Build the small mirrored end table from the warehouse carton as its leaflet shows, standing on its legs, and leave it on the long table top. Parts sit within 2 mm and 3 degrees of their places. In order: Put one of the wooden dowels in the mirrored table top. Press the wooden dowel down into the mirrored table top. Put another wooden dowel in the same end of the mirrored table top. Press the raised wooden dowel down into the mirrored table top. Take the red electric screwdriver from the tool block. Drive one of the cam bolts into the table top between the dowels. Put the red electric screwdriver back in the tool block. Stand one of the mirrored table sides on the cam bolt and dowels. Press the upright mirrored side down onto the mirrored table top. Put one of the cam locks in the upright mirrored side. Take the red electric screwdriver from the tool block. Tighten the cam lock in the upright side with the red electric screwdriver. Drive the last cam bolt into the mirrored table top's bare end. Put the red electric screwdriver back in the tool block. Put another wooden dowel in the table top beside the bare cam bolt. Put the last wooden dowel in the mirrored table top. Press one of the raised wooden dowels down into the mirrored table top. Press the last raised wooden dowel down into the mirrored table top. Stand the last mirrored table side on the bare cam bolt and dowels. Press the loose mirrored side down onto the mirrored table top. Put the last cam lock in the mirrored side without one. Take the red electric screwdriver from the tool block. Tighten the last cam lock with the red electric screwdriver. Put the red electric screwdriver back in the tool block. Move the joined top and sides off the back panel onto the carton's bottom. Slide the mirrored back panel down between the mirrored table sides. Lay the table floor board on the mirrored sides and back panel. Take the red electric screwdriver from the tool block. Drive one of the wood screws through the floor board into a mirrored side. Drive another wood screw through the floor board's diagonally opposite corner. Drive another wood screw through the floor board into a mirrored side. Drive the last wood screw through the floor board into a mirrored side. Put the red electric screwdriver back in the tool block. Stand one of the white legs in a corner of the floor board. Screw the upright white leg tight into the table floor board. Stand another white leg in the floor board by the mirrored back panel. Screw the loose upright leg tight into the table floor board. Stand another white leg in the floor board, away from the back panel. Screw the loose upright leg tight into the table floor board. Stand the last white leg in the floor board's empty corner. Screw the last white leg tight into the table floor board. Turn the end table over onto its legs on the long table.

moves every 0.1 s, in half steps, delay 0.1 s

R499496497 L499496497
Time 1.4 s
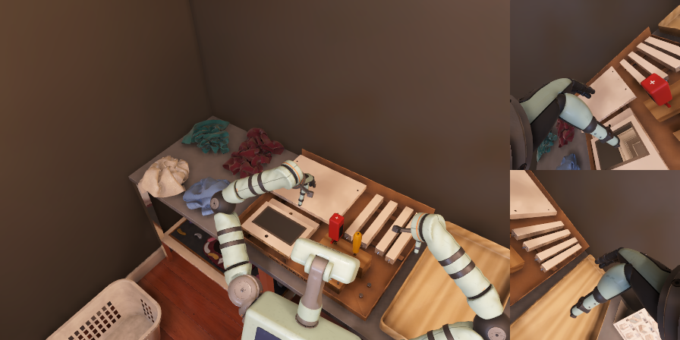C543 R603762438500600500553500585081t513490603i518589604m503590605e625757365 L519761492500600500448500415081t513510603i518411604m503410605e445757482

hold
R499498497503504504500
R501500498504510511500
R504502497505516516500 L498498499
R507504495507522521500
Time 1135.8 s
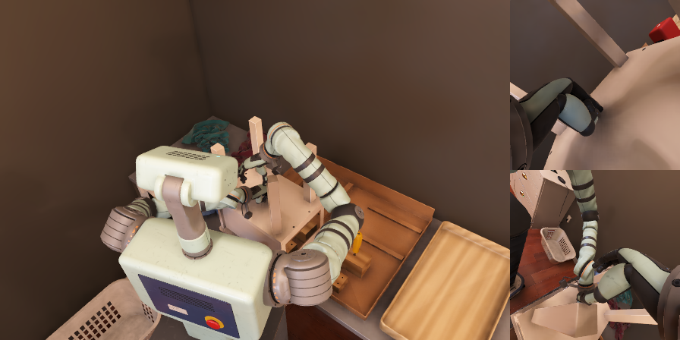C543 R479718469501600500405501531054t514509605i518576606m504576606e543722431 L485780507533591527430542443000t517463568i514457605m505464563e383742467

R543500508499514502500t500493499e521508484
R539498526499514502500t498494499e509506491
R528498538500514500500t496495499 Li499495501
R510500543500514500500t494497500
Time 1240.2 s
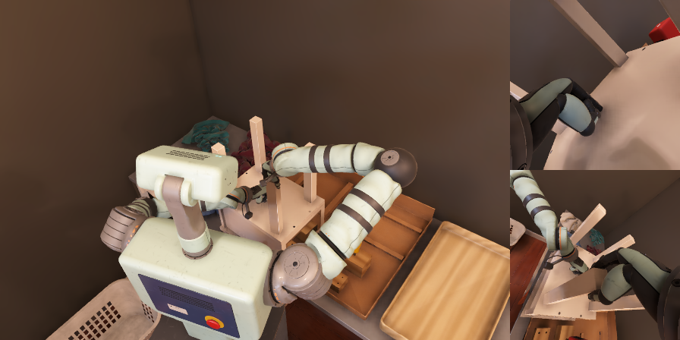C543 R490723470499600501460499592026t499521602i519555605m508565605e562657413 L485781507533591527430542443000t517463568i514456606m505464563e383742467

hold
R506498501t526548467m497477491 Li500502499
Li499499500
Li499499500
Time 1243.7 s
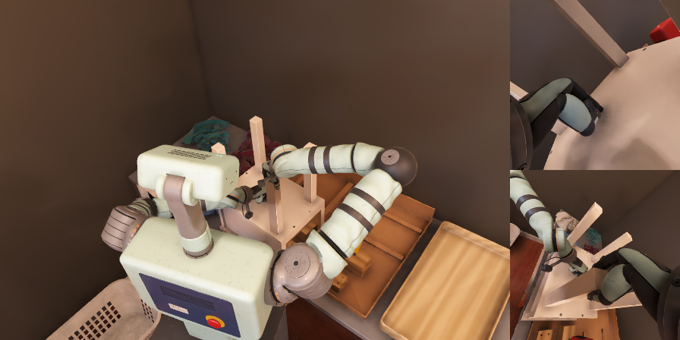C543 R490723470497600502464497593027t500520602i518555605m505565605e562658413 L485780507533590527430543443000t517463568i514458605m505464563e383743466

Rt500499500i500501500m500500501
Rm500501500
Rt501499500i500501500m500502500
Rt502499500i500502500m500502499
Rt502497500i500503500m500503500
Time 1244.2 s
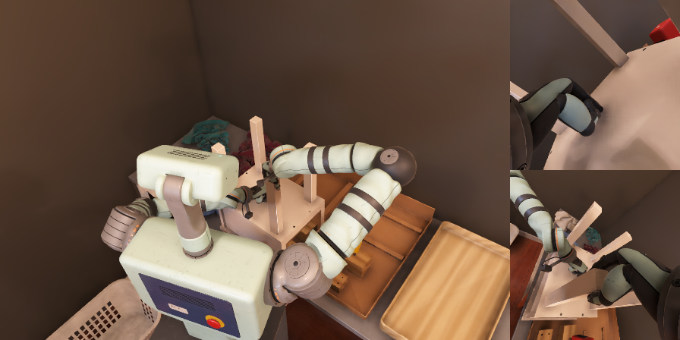C543 R490723470497600502465498594032t498517602i518557605m505567606e562657414 L485780507533590527430543443000t517463568i514457605m505464563e383743466

Rt508489501i499511500m499509500
Rt513483501i499516500m498516499
Rt511487501i500515500m498513499
Rt506494501i500508500m499506500
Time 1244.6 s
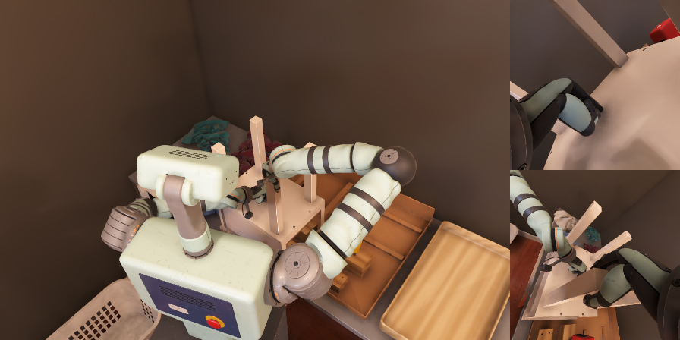C543 R490723470498600502466498594051t505508603i518567605m505576605e562657414 L485780507533590527430543443000t517463568i514457605m505464563e383743466

Rt502500501i500503500m500499500
Rt501501501m500496500
Rm500495500
Rm500495500
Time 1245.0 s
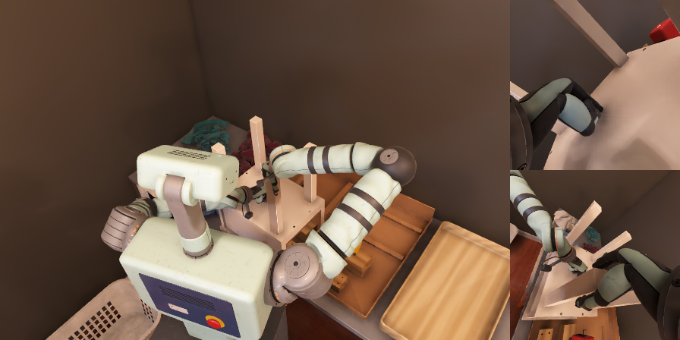C543 R490723470498600502466498594063t512502604i518575605m504580605e562657414 L485780507533590527430543443000t517463568i514457605m505464563e383743466

hold
hold
R504498502500494500500 L502510501
R508498502500486500500
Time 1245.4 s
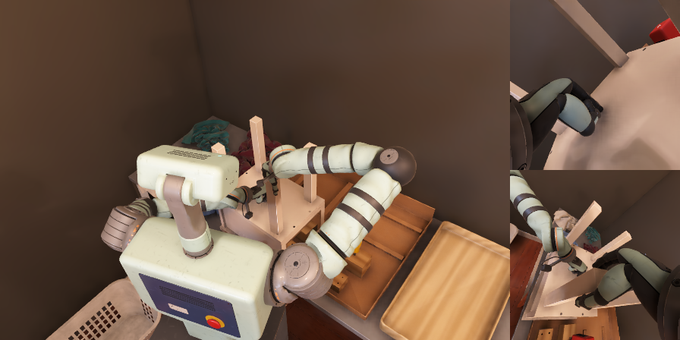C543 R490723470498600502466498594060t512503605i518575605m504576605e562657414 L485780507533590527430543443000t517463568i514457605m505464563e383743466

R508498502500474500500
R505500503501464498500 L502512501
R505500503499458497500
R505498503498456499500
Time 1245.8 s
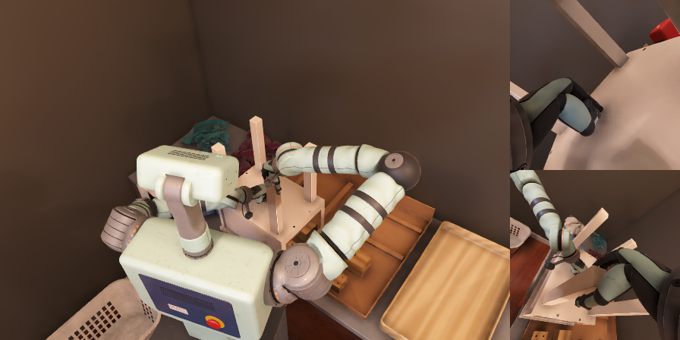C543 R491723470498600501449498586060t512503605i518575605m504576605e565660412 L485780507533590527430543443000t517463568i514457605m505464563e383743466

R505500503498458499500
R505500503501460498500
R504500502501470498500
R504500502500482500500
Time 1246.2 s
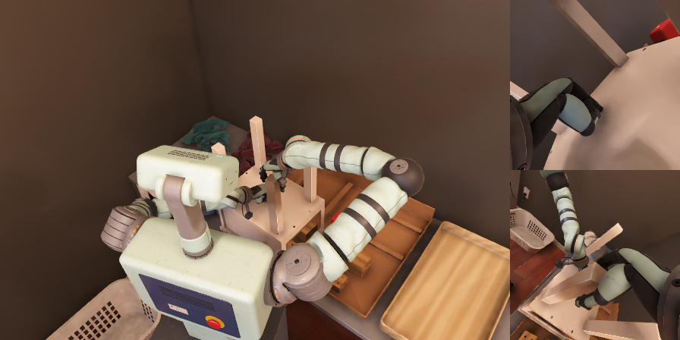C543 R492723470500600501423499563060t512503605i518575605m504576605e567666412 L485781507533590527430543443000t517463568i514457605m505464563e383743466

R502498501500490500500
R502498501
hold
hold
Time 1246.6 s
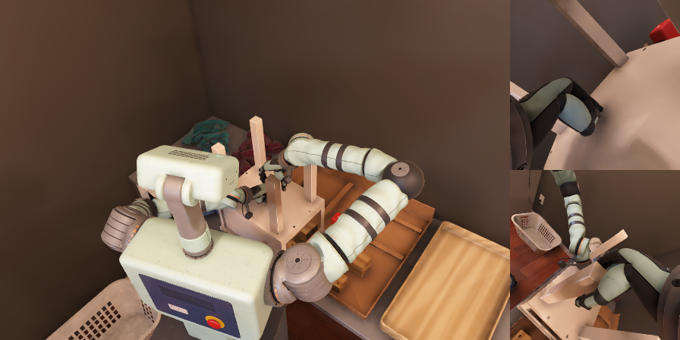C543 R492723470500600501419499558060t512503605i518575605m504576605e568667413 L485781507533590527430543443000t517463568i514457605m505464563e383743466

Rt501502500i500497500m500497500
Rt501504500i500495500m500495500
Ri500495500m500495500
Rt500504500i500495500m500495500
Rt500504500i500495500m500495500
Rt500504500i500495500m500495500
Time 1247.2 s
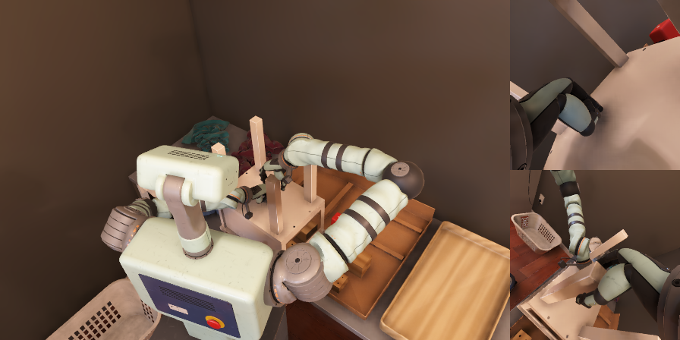C543 R492723470500600501419500558051t513506605i518570605m504570605e568667413 L485781507533590527430543443000t517463568i514457605m505464563e383743466

Rt500504500i500495500m500495500
Rt500504500i500495500m500495500
Rt500504500i500495500m500495500
Rt500504500i500495500m499500500
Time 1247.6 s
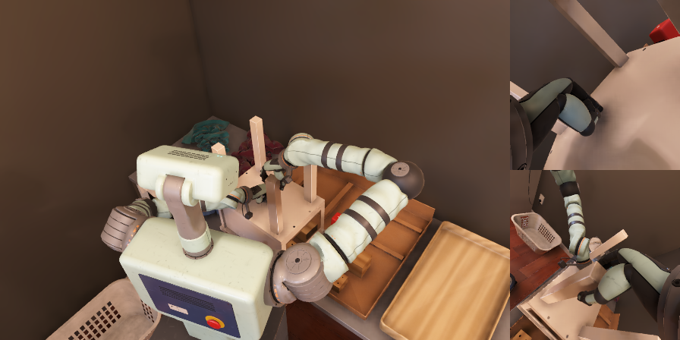C543 R492723470500600501419499558041t513511605i518564605m504565605e568667413 L485781507533590527430543443000t517463568i514457605m505464563e383743466

Rt500504500i500501500m500501500
Rt500505500i500501500
Rt500505500
Rt500505500
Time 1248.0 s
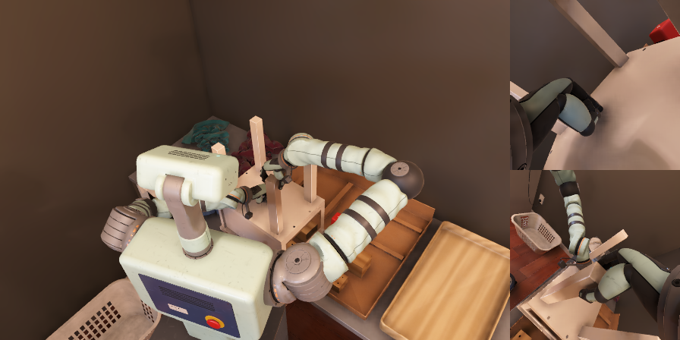C543 R492723470500600501419500558036t513516605i518564606m504565605e568667413 L485781507534590527430543443000t517463568i514457605m505464563e383743466

Rt500505500
Rt500505500
Rt500510498i500492499m500496500
Rt503530488i499478494m500489497
Rt506545473i499466486m500482494 Li499496500
Rt508548467i499464483m500481492
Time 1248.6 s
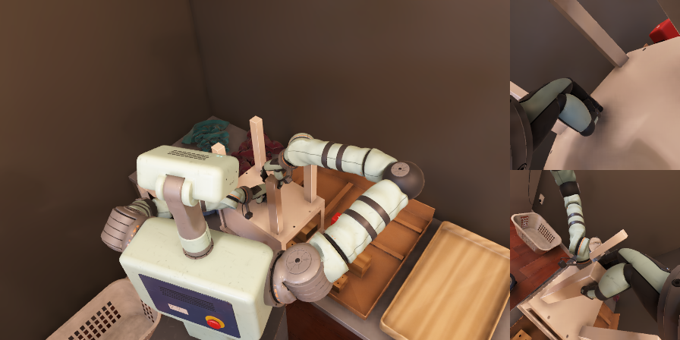C543 R492723470500600501419499558028t513523604i518562605m503563605e568667413 L485781507533590527430543443000t517463568i514457605m505464563e383743466

Rt508548467i499463482m500479492
hold
Rm501479492
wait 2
R499498502500518500500
R499498502500534500500
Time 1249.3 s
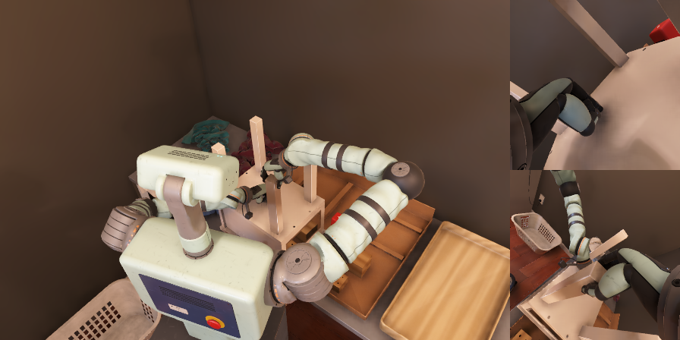C543 R492723470500600501420500560027t513523604i518562605m504563605e568667412 L485781507533590527430543443000t517463568i514457605m505464563e383743466

R501498503500538500500
R503498504500538500500
R504498504500538500500t514548466i498466483 Li500497500
R506498505500538500500 L504510502i500498500
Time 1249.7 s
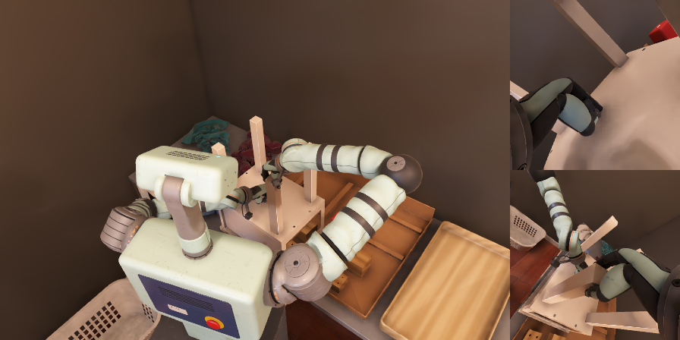C543 R491723470500600500439500580027t505522604i519559605m505564605e565661412 L485781507534590527430543443000t517463568i514456606m505464563e383743466

R507498504500534500500t519548466i497467484
R509498504500526500500 Li500499500
R511498505498522499500t523548466m498476491
R511498505499522497500t524548465i497470485
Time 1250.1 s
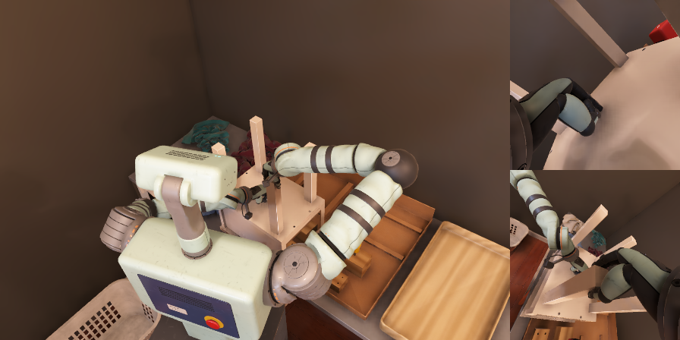C543 R491723470499600501457499590025t500523603i520557605m507565605e563658412 L485781507534590527430543443000t517463568i514456606m505464563e383743466

R511498505499524497500 Li500499500
R511498505499524497500t526549464
R511496505499524497500m496475490 Li500500499
R513496504499524497500
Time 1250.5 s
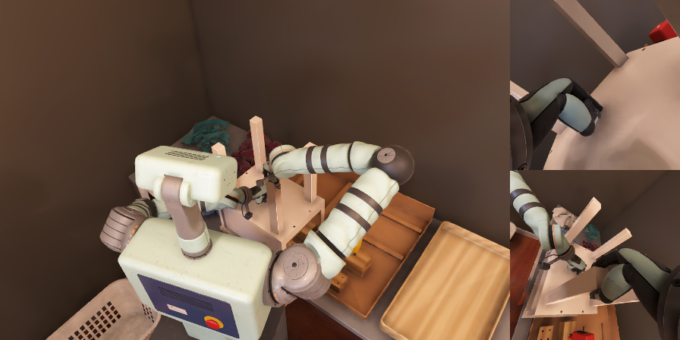C543 R490724470499600501469499595024t497524602i520556604m508565605e561656414 L485781507534590527430543443000t517463568i514456606m505464563e383743466

R513496504499522497500 Li500501499
R513496504499518497500i497471484m496473489
R513496504497514496500 Li500501499
R513496504498514495500 Li500501499
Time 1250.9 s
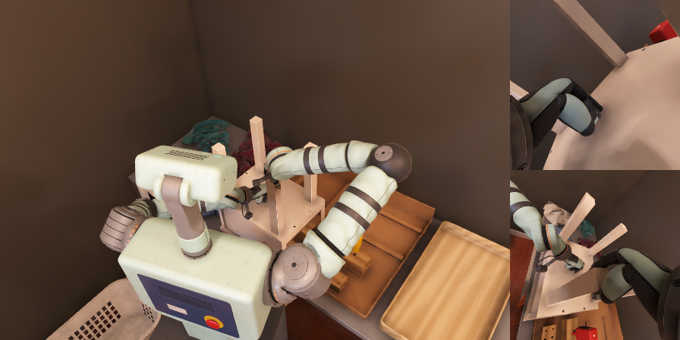C543 R490724470497600501478498598022t494525601i520554604m508566605e560655414 L485781507534590527430543443000t517463568i514456606m505464563e383743466

R513496504498516495500 Li500501499
R513496504498516495500 Li500501499
Li500501499
Ri495466481m502485494
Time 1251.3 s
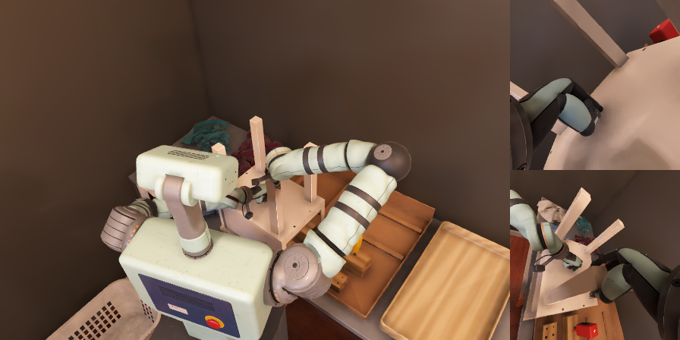C543 R491724470498600502483498599019t498526601i522557604m501558604e559654415 L485780507533590527430543443000t517463568i514458605m505464563e383743466

Rm502487495
hold
R502498501500500500500
hold
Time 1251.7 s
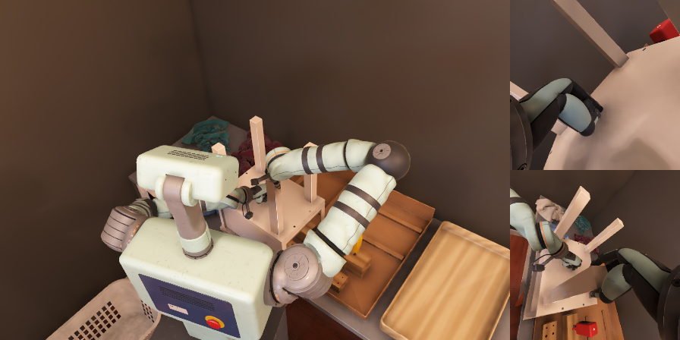C543 R491724470498600502484498599018t498527601i523557604m501558604e558654415 L485780507533590527430543443000t517463568i514457605m505464563e383743466

hold
hold
R500498500500500500500
hold
Li500499500
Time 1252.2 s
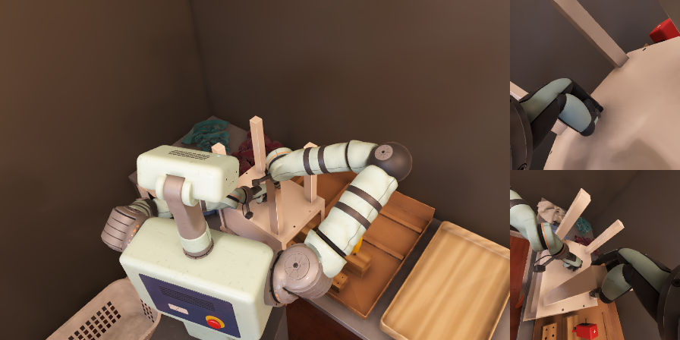C543 R491724470497600502482497598019t498527601i522557605m500558604e560655414 L485780507533590527430543443000t517463568i514458605m505464563e383743466

Li500499500
Rt527545467m502488495
Rt516525491i495481493m501494498
Rt500499500i500500501m501500500
Ri500501500m500501500
Rt501499500i500502500m500501500
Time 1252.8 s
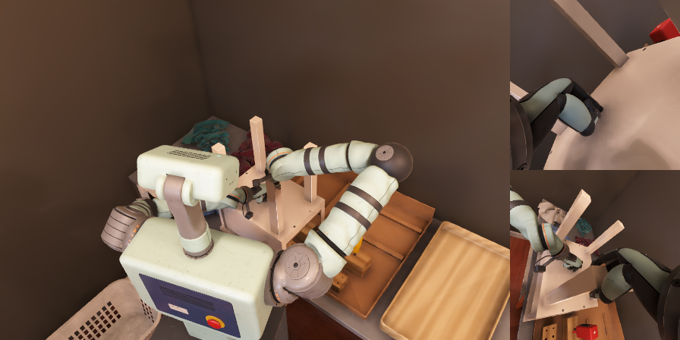C543 R491724470497600502482497598022t497524601i523559605m500559604e559655414 L485780507533590527430543443000t517463568i514458605m505464563e383743466

Rt501499500i500502500m500502500 Li500499500
Rt501498500i500503500m500503500
Rt508487502i499510500m501510501 Li500498500
Rt514480502i497516500m502515501
Rt514479502i496516500m502516501
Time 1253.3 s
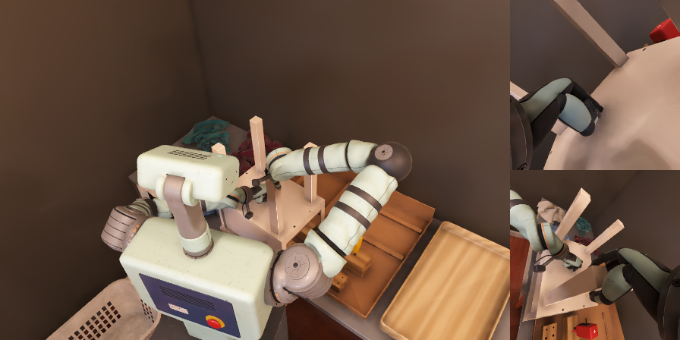C543 R491724470497600502483498598031t498520602i523564605m500563604e559654415 L485780507533590527430543443000t517463568i514458605m505464563e383743466

Rt508489501i496509500m502510500
Ri498501500m501503500
Rt501500501i499497500m501498500 Li499498500
hold
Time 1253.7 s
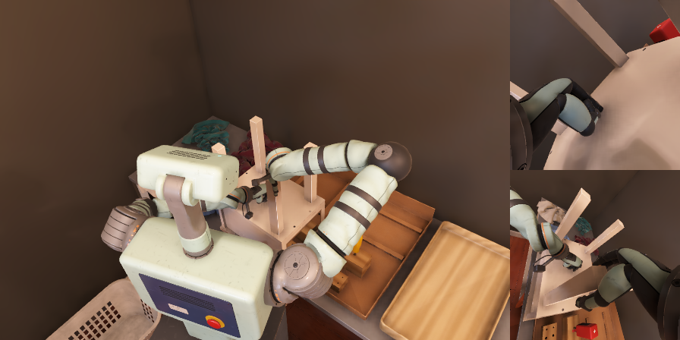C543 R491724470497600502483498599063t511502604i518577605m503578605e559654415 L485780507533590527430543443000t517463568i514457605m505464563e383743466

Rt501501500
R502496501498500499500
R505494503497498496500
R505490503496486494500
R504486502497468496500
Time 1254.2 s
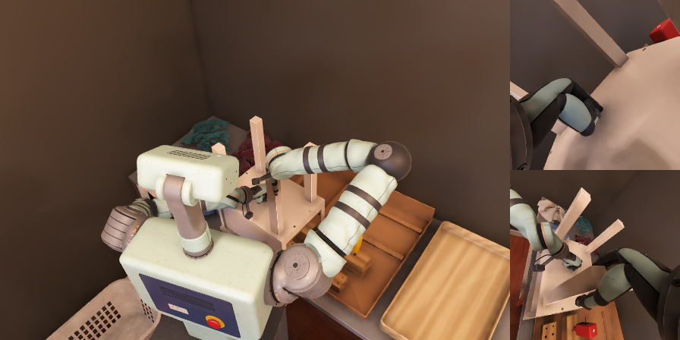C543 R492723470499600501482499598060t512503604i518575605m503576605e559654414 L485781507533590527430543443000t517463568i514457605m505464563e383743466

R501486503498460499500
R502488501498462499500
R502490501498474499500
hold
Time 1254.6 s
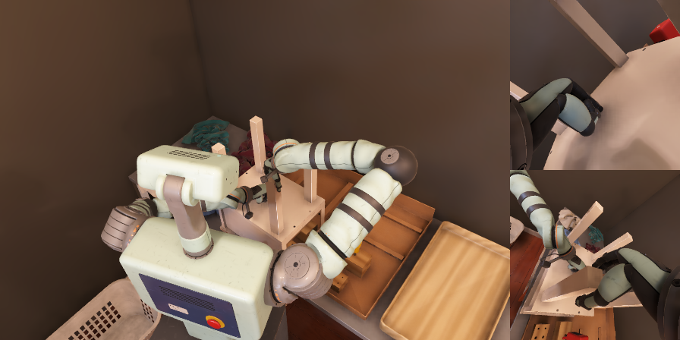C543 R492721471501600499457501590060t512503604i518575605m503576605e562656412 L485781507533590527430543443000t517463568i514457605m505464563e383743466

hold
hold
hold
R501488498t500497500i500503500m500503500 L500504500
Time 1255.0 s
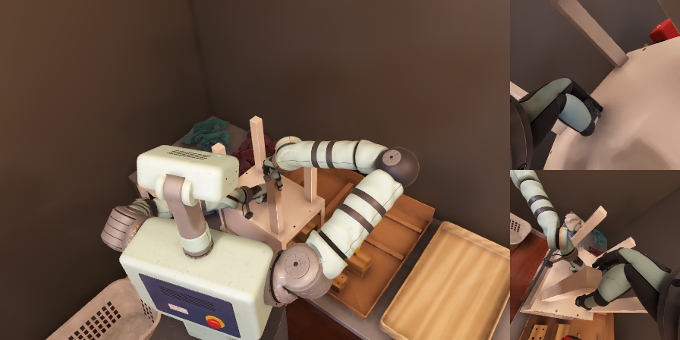C543 R492720471501600499453502588060t512503604i518575605m503576605e563656412 L485781507533590527430543443000t517463568i514457605m505464563e383743466

R501478498t500494500i500506500m500506500 L500494500
R499464497502498501500 L501476498
R496452496504492500500 L498456495504502500500
R494456490505482498500 L487444485512510499500i500499500
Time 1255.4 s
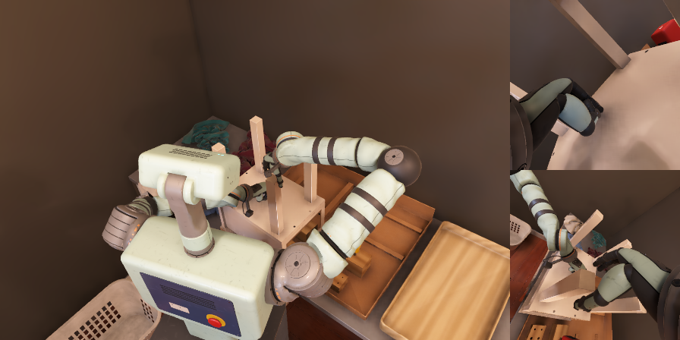C543 R492715471501600500452501588070t512498604i518581605m503581605e563654410 L486777507533590527430543443000t517463568i514459605m505464563e383742467

R497466487506470496500 L478440476520518496500
R499478488509458495500 L471440468532524494500i500499500
R503486490513450497500 L463440462542530492500
R507488490514446498500 L461440458545536491500i500499501
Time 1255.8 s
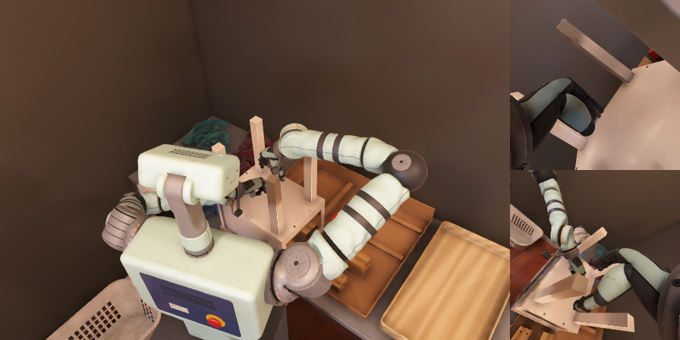C543 R492709469503600507431497572071t512497604i518581605m503582605e565655407 L481764502540583539424554463000t517463568i515460604m505464563e374738467

R511488492519446498500 L461442458545536491500
R517486493524448501500 L459442457545536491500i500499500
R522484491527450504500 L459442457546538492500
R527482491530452506500 L460442455546538492500
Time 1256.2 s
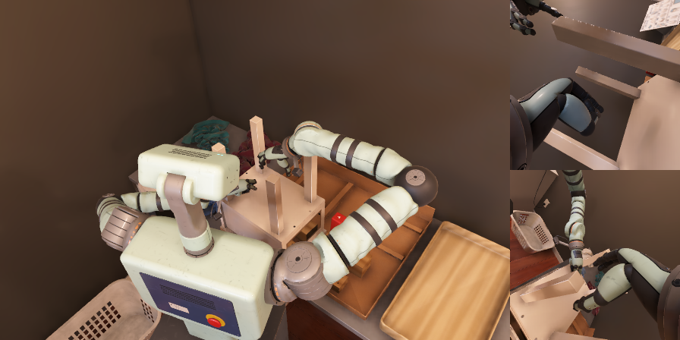C543 R495706468497597523408488538071t512497604i518581605m503582605e572664404 L472751494557564551424564504000t517463568i515460604m505464563e359733462

R532480494534456508500 L461442458546536492500
R540480495538460508500 L460442460545536491500
R546482498542464510500 L460442460545536491500
R553484497547468510500e523552453 L461442461547536490500
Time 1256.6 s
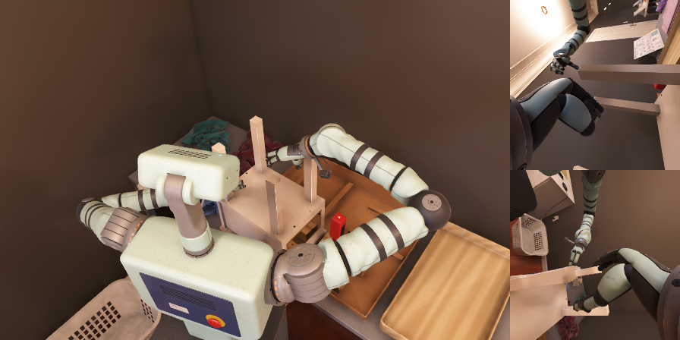C543 R503701468478585548403476498072t512497604i518581605m503582605e580680394 L463736483576540551436558550000t517463568i515460604m505464563e345728453

R561484499551474510500e521556448 L461442461547538490500
R568488498551482510500 L461440463545538491500
R573492496554488509500e511602450 L461438463545536491500
R581494493555494505500e503626454 L461438463547536490500e488484488
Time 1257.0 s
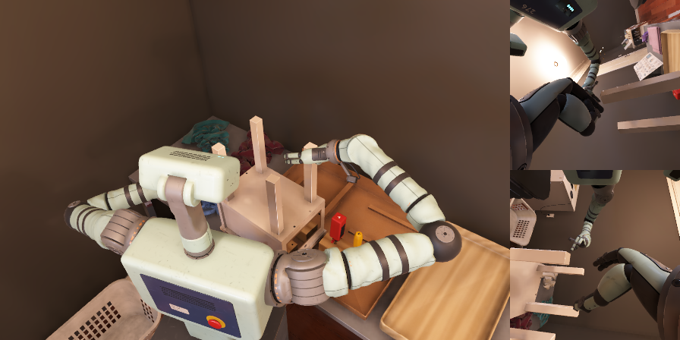C543 R515698469465563569406475476072t512497604i518581605m503582605e584689385 L456725476589522540454541579000t517463568i515460604m505464563e341726450

R588500490556502503500e489626454 L462440463547536490500
R589510486556508499500e477630455 L464446464543536490500
R591510483555514496500e470610452 L467446468539534493500
R587514478550518494500 L474458476530524493500
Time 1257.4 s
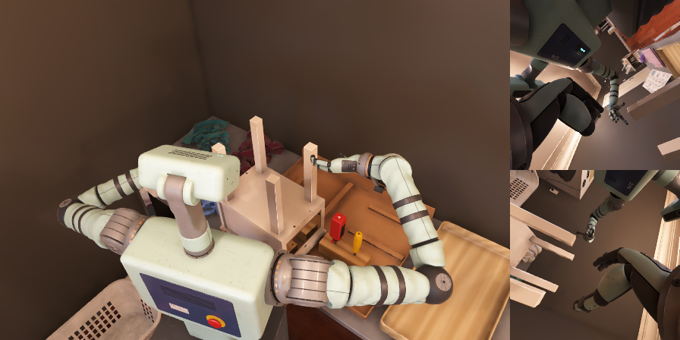C543 R535697467466528590406486469072t512497604i518581605m503582605e582717375 L448712467598505520480513597000t517463568i515460604m505464563e338721448

R580516475543522490500 L481472484521516495500
R559512480531518491500 L489486490
R536508486521512495500 L497494496503504499500
R517504493511508496500
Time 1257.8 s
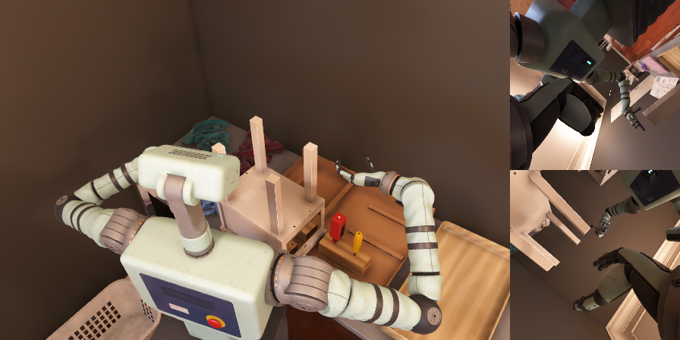C543 R551699463479502598402499479072t512497604i518581605m503582605e576732364 L445707464599501510490500599000t517463568i515460604m505464563e337717449

hold
hold
hold
hold
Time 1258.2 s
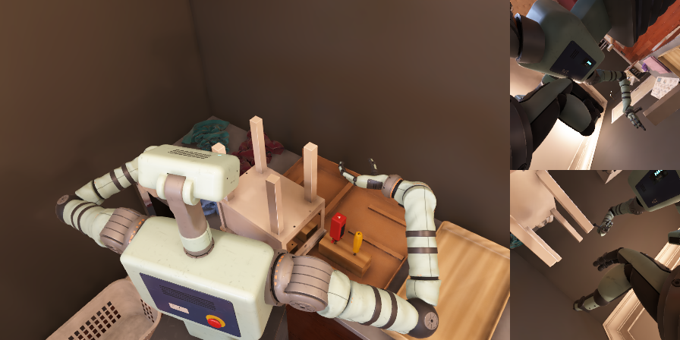C543 R553700462482500598402501482072t512497604i518581605m503582605e574735363 L445707465600501510490500600000t517463568i515460604m505464563e337717449

L497496496
hold
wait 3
R497496496
hold
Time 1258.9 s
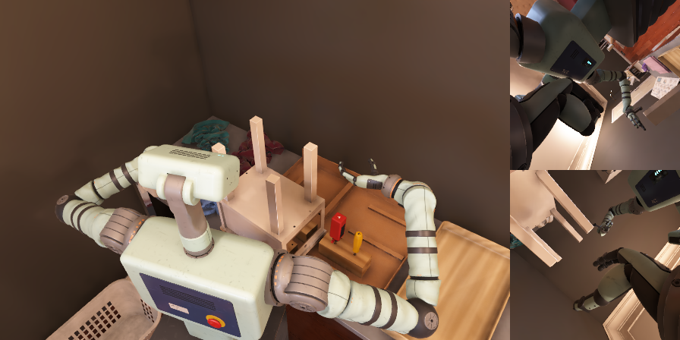C543 R552700462482500598402501482072t512497604i518581605m503582605e574735363 L445707464600501510490500600000t517463568i515460604m505464563e337717449

R497496496
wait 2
Li500502500
Lt500500506i499495502m500500503
Lt499506523i499479504m499496518
Lt497526535i500461502m498477536
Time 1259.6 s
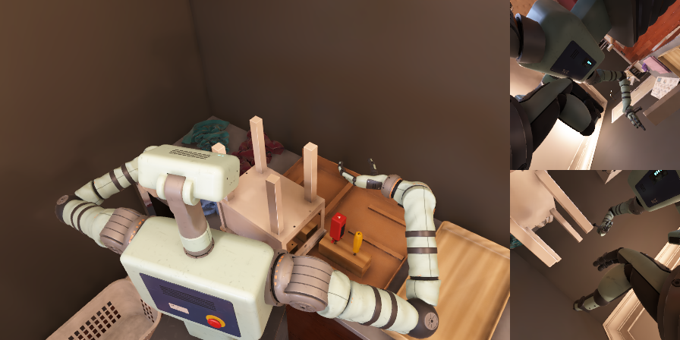C543 R552700462482500598402501482072t512497604i518581605m503582605e574735363 L445707464600501510490500600000t517463571i514457605m505464565e337717449

Lt496545529i502461499m498456538
Lt497542514i501472496m499456524
Lt499523502i503487497m500470507
Lt499510498i503493498m500484500
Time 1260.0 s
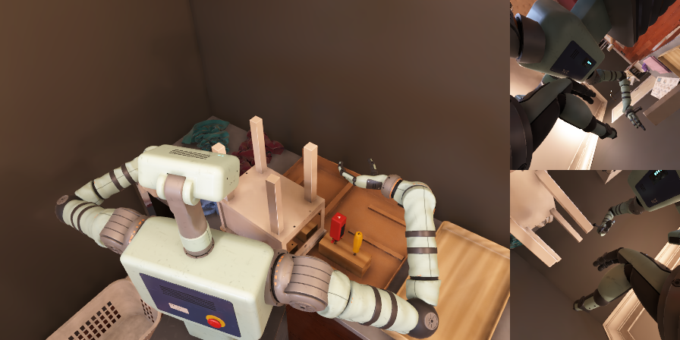C543 R552700462482500598402501482072t512497604i518581605m503582605e574735363 L445707464600501510490500600072t513504605i515416606m503422606e337717449

Lt500504499m500491500
Lm500495500
B501503498
B504511493
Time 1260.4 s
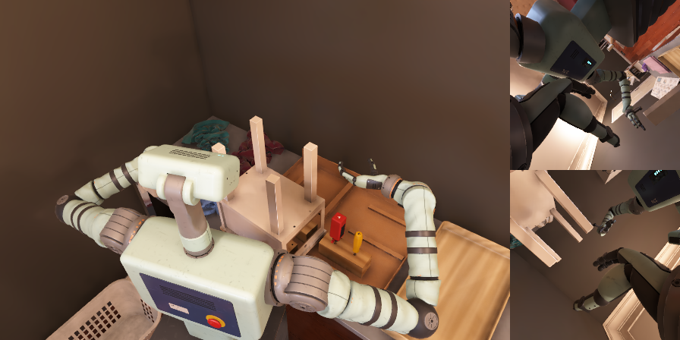C543 R552700462482500598402501482072t512497604i518581605m503582605e574735363 L445707464600501510490500600081t513510604i518412605m503411606e337717449

B507522486
B511532478
B515542472
B518550467
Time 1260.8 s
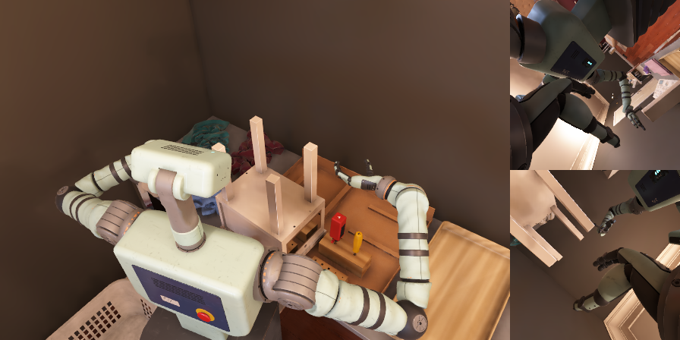C543 R547700464488499599401500488072t512497604i518581605m503582605e562734365 L440706473600501503497500600081t513510603i518412605m503411606e330717466

B519555464
B521559461
B522561460
B522560460
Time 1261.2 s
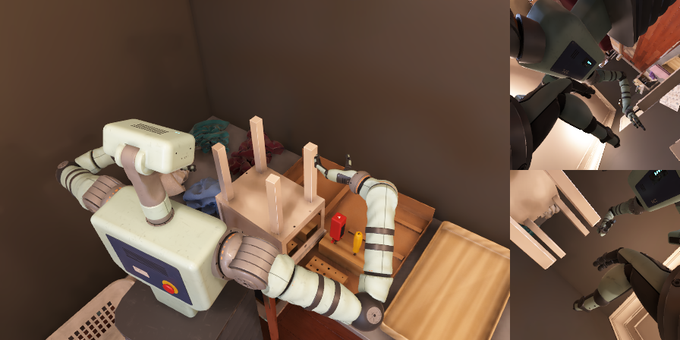C543 R535700470498500600400501498072t512497604i518581605m503582605e544734368 L430707490600501493507500600081t513510603i518412605m503411606e323717489

B521557461
B519553464
B517547469
B514539474
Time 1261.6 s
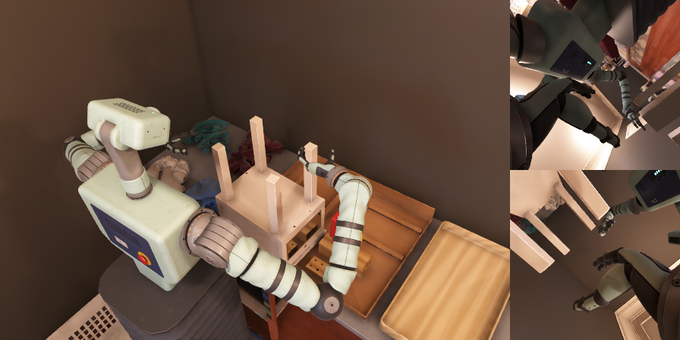C543 R525700478510500600400501510072t512497604i518581605m503582605e522735375 L423707510598501482518501598081t513510603i518412605m503411606e316717522

B510530480
B506519488
B503508495
hold
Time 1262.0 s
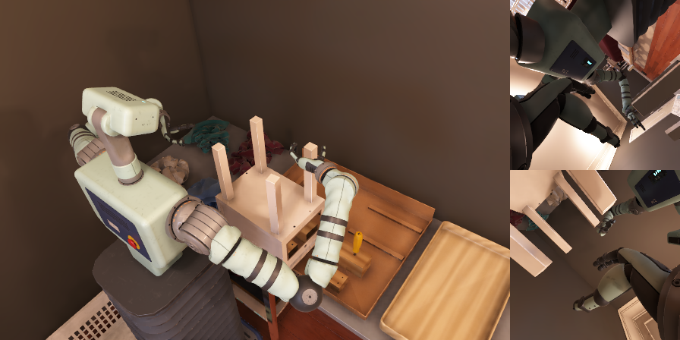C543 R521700482515500599401501515072t512497604i518581605m503582605e510735380 L420707520597501477523501597081t513510603i518412605m503411606e315717539

hold
hold
hold
hold
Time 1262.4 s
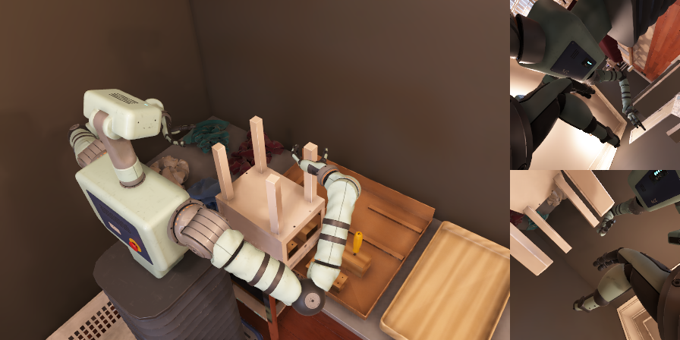C543 R522700480515499599401500515072t512497604i518581605m503582605e510735380 L421707518597501477523500597081t513510603i518412605m503411606e314717540

hold
hold
hold
hold
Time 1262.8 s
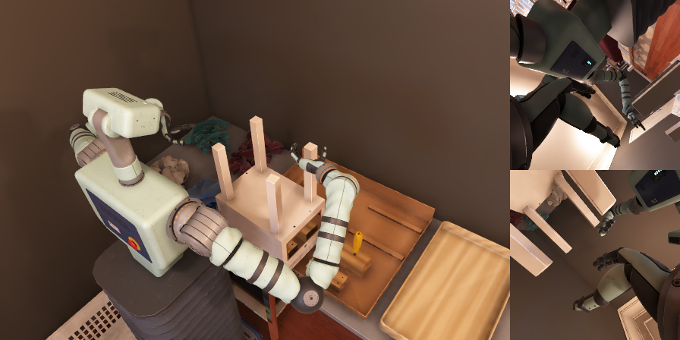C543 R521700482515500599401501515072t512497604i518581605m503582605e510735380 L421707519597501477523501597081t513510603i518412605m503411606e314717540

hold
hold
hold
hold
